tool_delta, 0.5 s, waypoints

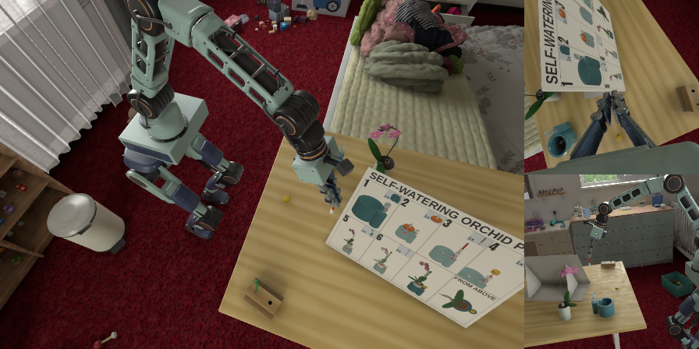R 155 629 280, 39 89 -23, -51 0 -86, 4. Base. Camera 852, -4 87 49, 100 5 0

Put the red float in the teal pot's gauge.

R461318464512500480497 B500500500
